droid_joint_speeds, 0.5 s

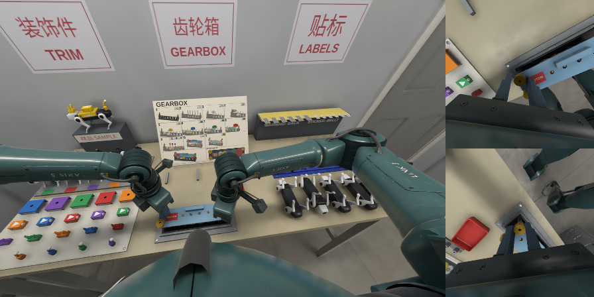R joints 75 28 -94 121 -107 87 31, 319 -56 81, 0 0 -100, -89 45 0, 23. L joints 95 42 -115 121 -98 70 -142, 360 150 81, 0 0 -100, -67 -74 0, 32. Torso joints 408. Base. Head -8 42. Camera 112 -12 543, 74 -10 -67, -14 -99 0

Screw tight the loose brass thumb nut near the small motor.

[-0.15, 0.00, 0.17, 0.01, -0.06, 0.16, 2.19, 1.00, -0.07, 0.03, 0.11, 0.01, -0.02, 0.08, 2.21, 0.72, -0.008, 0.000, 0.000, 0.000, 0.00, 0.00]
